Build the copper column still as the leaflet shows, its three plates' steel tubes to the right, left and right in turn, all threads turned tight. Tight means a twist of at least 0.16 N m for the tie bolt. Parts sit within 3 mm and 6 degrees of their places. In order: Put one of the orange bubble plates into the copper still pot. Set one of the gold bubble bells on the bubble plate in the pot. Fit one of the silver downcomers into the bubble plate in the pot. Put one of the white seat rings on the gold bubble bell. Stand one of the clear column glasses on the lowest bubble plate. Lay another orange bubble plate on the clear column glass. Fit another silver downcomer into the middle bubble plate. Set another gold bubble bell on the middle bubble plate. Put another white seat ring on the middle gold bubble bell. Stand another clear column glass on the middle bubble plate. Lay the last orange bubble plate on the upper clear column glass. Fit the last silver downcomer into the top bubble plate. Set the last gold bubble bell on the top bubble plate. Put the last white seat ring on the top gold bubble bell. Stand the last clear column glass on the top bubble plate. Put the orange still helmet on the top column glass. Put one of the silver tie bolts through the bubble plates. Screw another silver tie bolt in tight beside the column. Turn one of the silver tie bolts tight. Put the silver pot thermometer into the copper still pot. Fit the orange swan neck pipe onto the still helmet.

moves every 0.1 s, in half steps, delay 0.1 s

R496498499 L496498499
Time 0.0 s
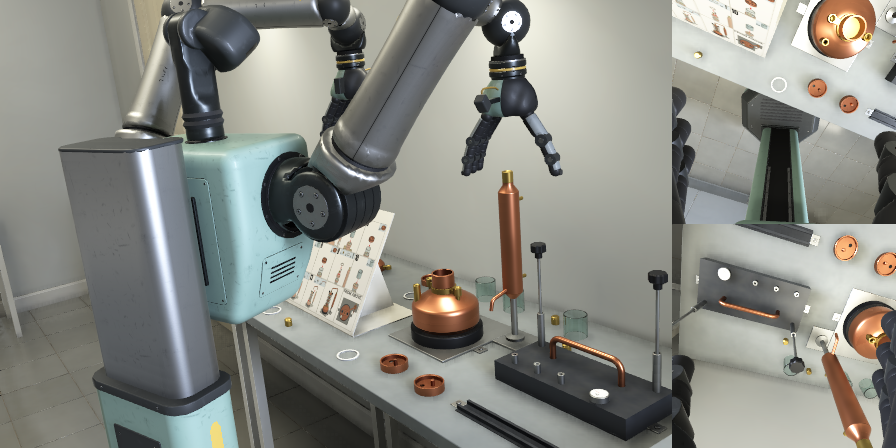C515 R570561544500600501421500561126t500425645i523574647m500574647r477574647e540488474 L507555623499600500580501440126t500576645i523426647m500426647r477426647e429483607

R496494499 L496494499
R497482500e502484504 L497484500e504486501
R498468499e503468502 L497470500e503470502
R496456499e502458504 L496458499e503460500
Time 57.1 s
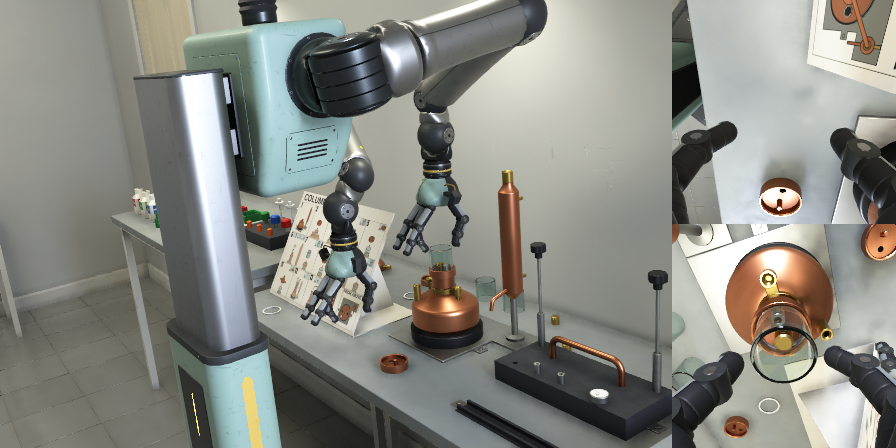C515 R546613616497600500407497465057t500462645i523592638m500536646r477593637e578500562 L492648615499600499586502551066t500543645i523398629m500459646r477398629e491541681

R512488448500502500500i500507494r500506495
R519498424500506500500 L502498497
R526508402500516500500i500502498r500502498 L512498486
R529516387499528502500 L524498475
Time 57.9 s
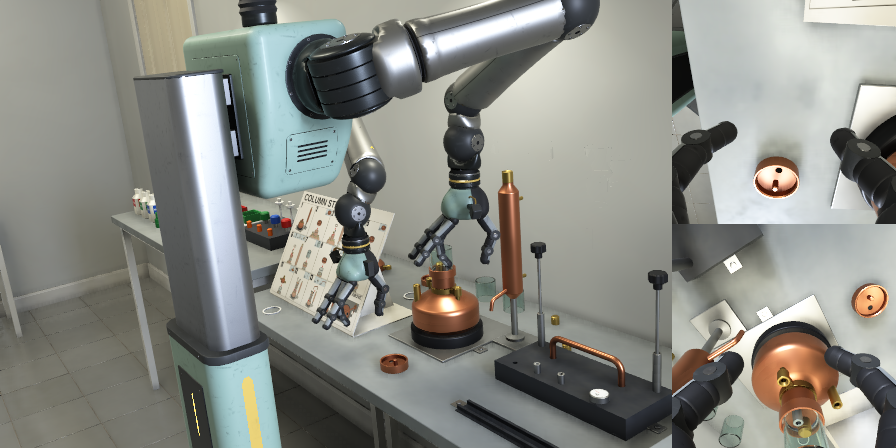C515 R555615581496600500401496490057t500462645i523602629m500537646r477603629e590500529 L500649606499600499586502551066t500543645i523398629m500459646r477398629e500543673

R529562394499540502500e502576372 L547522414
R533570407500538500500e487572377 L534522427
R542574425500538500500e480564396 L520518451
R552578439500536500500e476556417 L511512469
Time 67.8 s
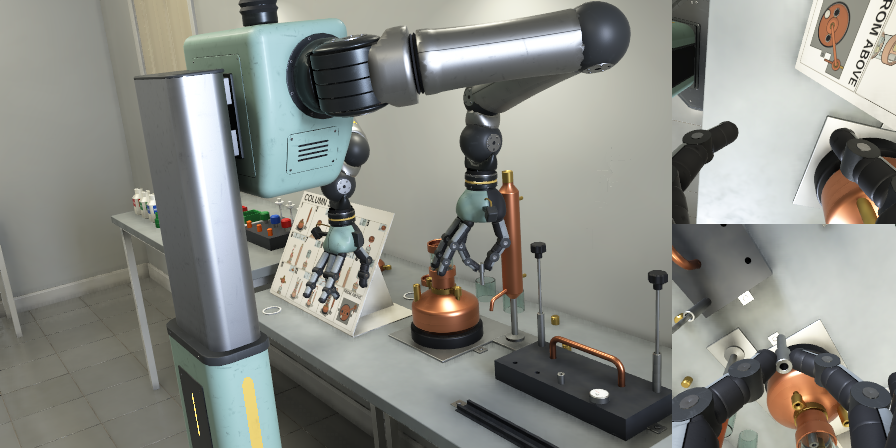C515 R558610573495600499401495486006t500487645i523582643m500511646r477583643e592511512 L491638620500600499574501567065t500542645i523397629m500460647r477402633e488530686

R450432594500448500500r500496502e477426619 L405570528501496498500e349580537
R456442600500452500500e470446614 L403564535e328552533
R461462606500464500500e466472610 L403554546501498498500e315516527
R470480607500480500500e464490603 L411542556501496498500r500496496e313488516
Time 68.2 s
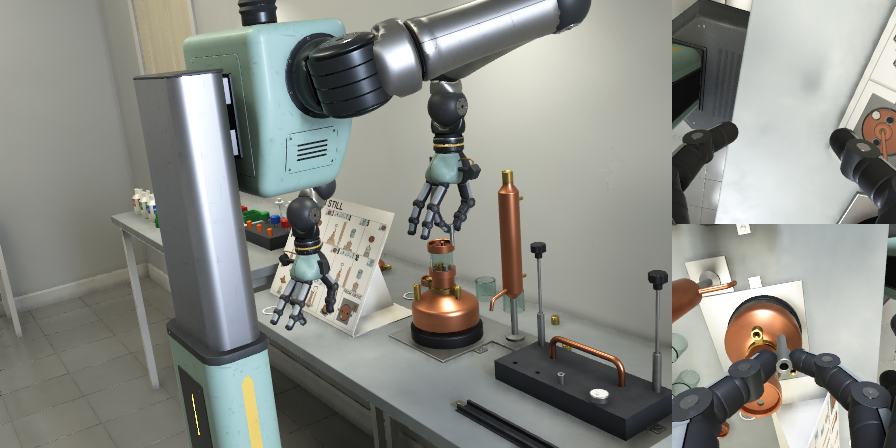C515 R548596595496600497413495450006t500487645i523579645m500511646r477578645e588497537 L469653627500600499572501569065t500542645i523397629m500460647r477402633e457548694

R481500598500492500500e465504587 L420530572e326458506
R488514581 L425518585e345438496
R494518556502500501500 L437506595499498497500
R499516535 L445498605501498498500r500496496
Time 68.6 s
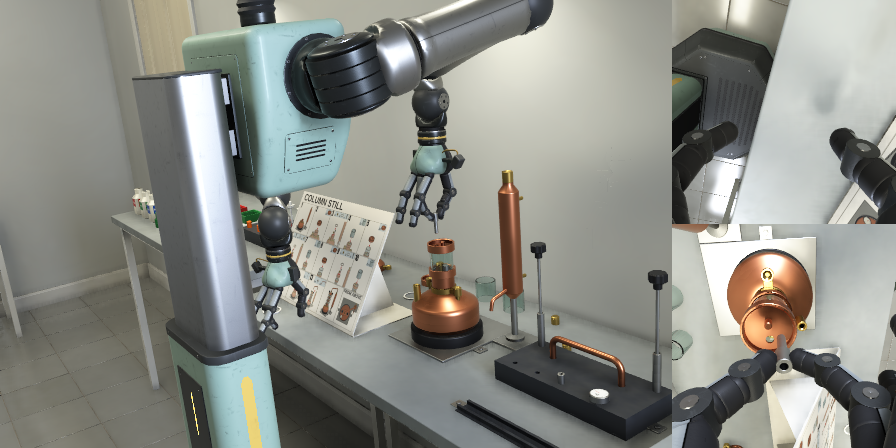C515 R544597616496600496417494445006t500487645i523579645m500511646r477578645e580497557 L451659644499600500571501571065t500542645i523397629m500460647r477402633e419541696

R500510514 L455494609501498498500
L460492608
R499498497 L470494597
L477496578r500496496
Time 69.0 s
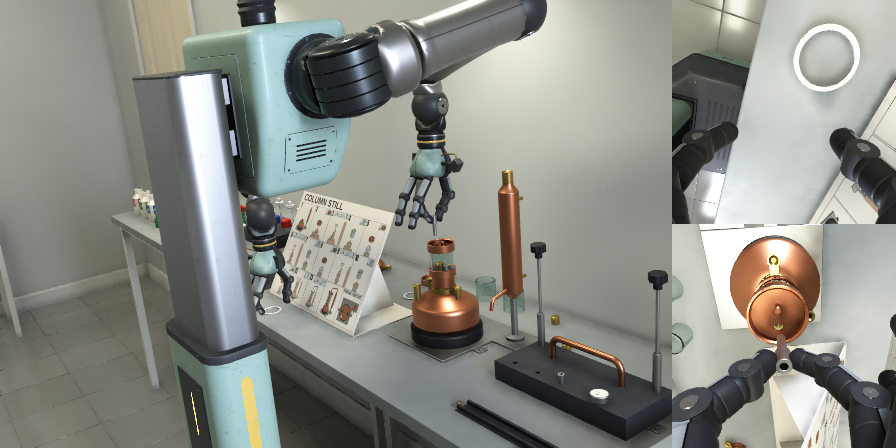C515 R544599619496600497417495445006t500487645i523579645m500511646r477578645e578499561 L442658668500600500570500572065t500542645i523397629m500460647r477402634e401527692

L485500555
L491504532
L496502517
Lr500496497
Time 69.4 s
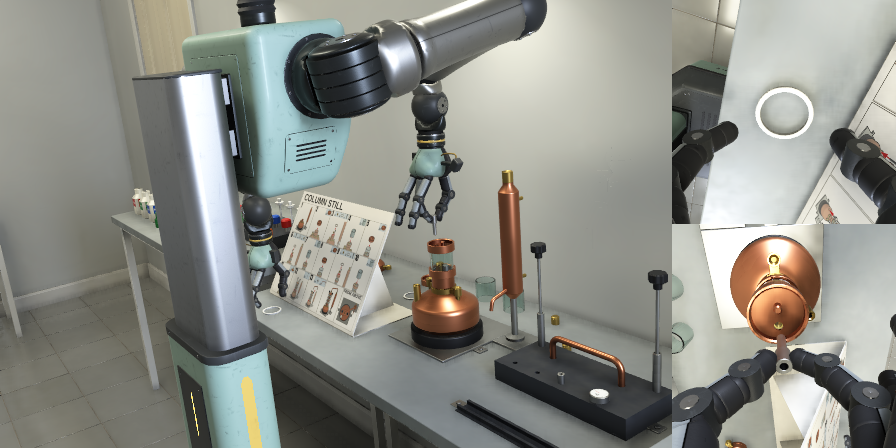C515 R544599619496600497417495445006t500487645i523579645m500511646r477578645e578499561 L439659679500600500570500572065t500542645i523397629m500460647r477403634e397524690

hold
hold
L499500497r500496496
hold
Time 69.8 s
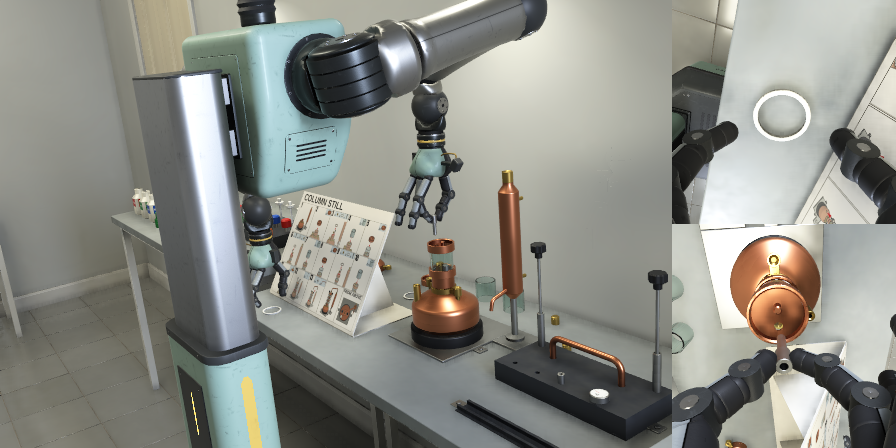C515 R544599619496600497417495445006t500487645i523579645m500511646r477578645e578499561 L439659680500600500570500572065t500542645i523397629m500460647r477400632e397524690

R501500496 Lr500496497
R502500494 Lr500497498
Lr500497497
hold
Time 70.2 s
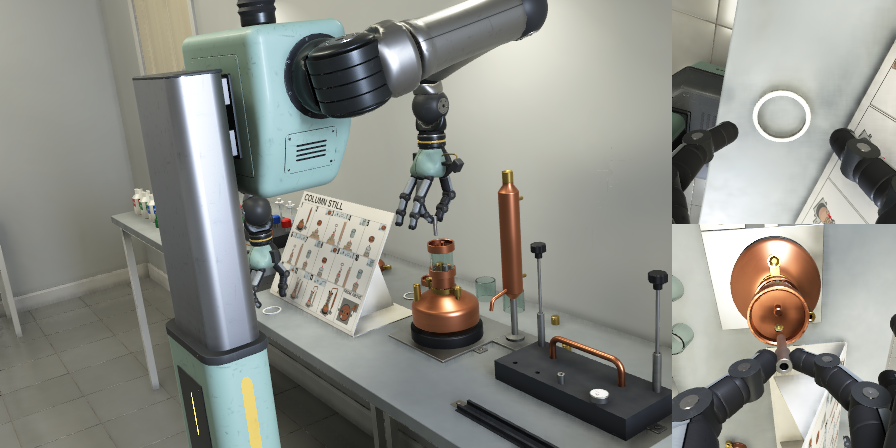C515 R544599619496600497417495445006t500487645i523579645m500511646r477578645e578499560 L439659680500600500570500572065t500542645i523397629m500460647r477398630e397524690

Lr500498498
Lt500499500m500501500r500498498
R499508497501500498500 Lt500496500m500505500
R499522497503500495500 Lt500495500
R498524496 Lt500495500m500505500
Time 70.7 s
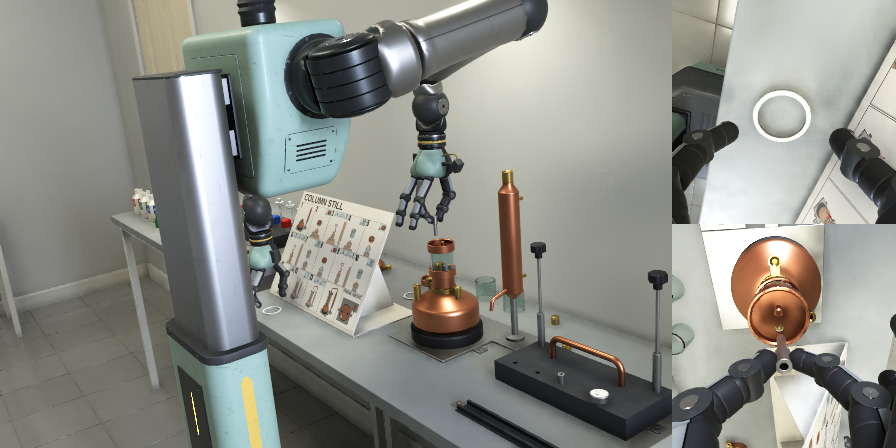C515 R544600619496600497417495445006t500487645i523579645m500511646r477578645e578499561 L439659680500600500570500572063t500542645i523397629m500461647r477400632e397524690

R499522497 Lt500495500m500505500
R499518497 Lt500495500m500505500
R499516497 Lt500495500
R499514497 Lt500496499i500501501m500505499
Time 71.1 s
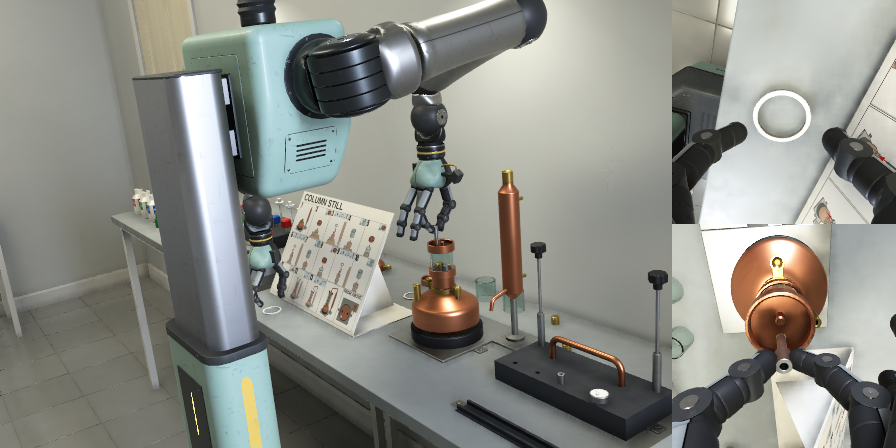C515 R544605619498600498416497445006t500487645i523579645m500511646r477578645e578502562 L439659680500600500570500572052t500536645i523397629m500467647r477400632e397524690

R499514497 Lt500499500i500501500m500501500
R499514497 Lt500499500i500501500r500496496
R499514497 Li500499499
R501510496 Li500499499
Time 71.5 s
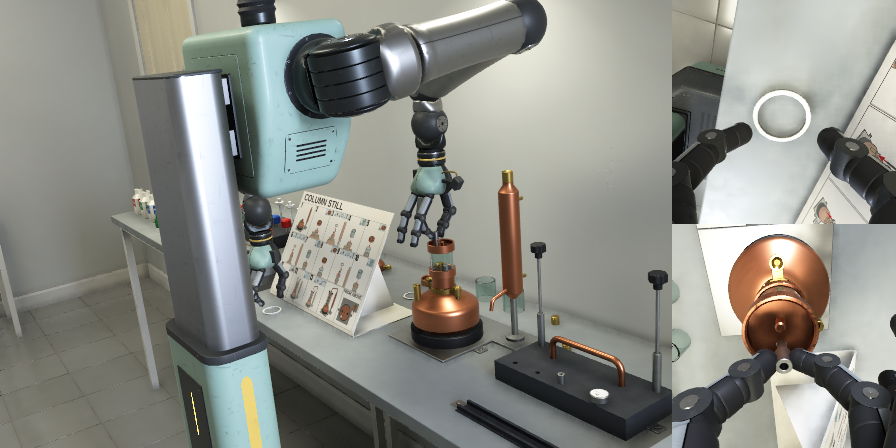C515 R544609619498600498417497445006t500487645i523579645m500511646r477578645e578505562 L439659680500600500570500572046t500533645i523399630m500469646r477400632e397524690

Lr500497498
R499498497
Lr500497497
Lr500499499
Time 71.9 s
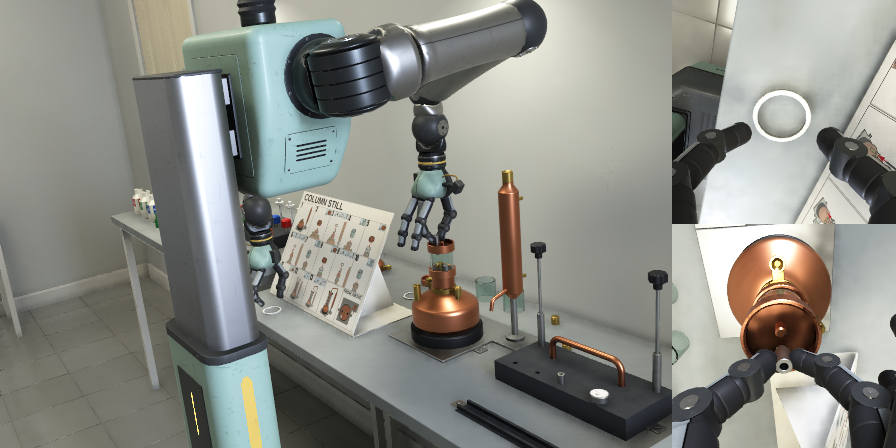C515 R544610619498600498417497445006t500487645i523579645m500511646r477578645e578506563 L439659680500600500570500572046t500533645i523398629m500469647r477399630e397524690

Lr500499499
L501498496
hold
Ri500499500m500485494 L501496496
hold
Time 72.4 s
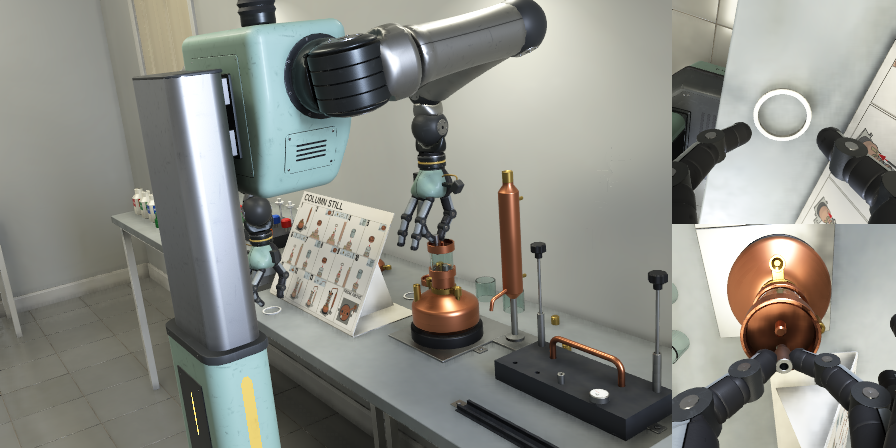C515 R544610619498600498417497445006t500487645i523579645m500511646r477578645e578506563 L439659679500600500570500572046t500533645i523398629m500469647r477397629e397524690

hold
Rt500509496m500487494
Rt500504499m500494498
Rt500499500m500500499
Rm500501500
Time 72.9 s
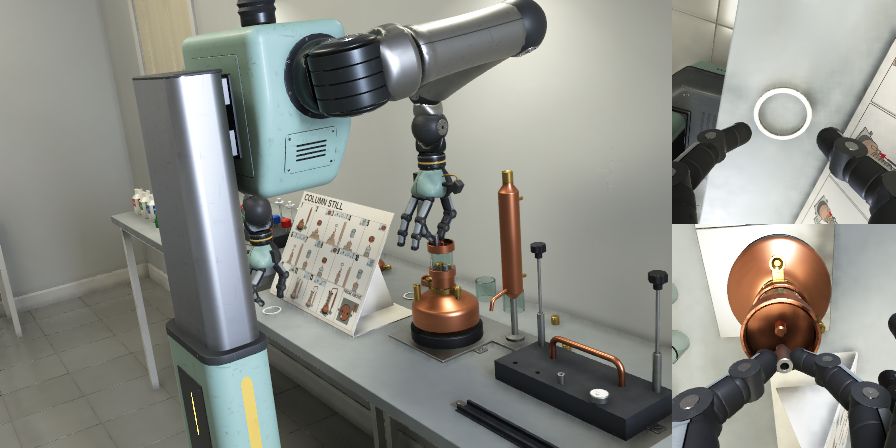C515 R544610619498600498417497445006t500487645i523578645m500511647r477578645e578505563 L439659679500600500570500572046t500533645i523398629m500469647r477397629e397524690

Rt500499500
R499496497t500499500m500501500
R499484497t500498500m500502500
R501466496t500493500i500506497m500506500r500506497
